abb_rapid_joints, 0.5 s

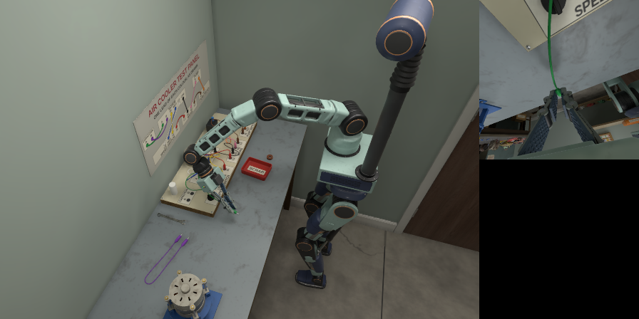R joints -30 65 -2 66 27 80 30, 415 345 98, -59 16 -79, -25 -97 -1, 11. Torso joints 428. Base. Camera 92 1110 1245, 24 -65 -72, -95 -32 -2
MoveAbsJ [-29.9,65.1,-2.3,66.0,27.5,79.9,30.3], vmax, fine, tool0;
g_MoveTo 10.8;
Set_torso [427.7];
Set_base [0.0,0.0,0.0];

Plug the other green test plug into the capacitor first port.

MoveAbsJ [-41.6,46.6,-10.1,85.1,22.2,61.9,37.1], vmax, fine, tool0;
g_MoveTo 0.0;
Set_base [0.0,0.1,0.0];
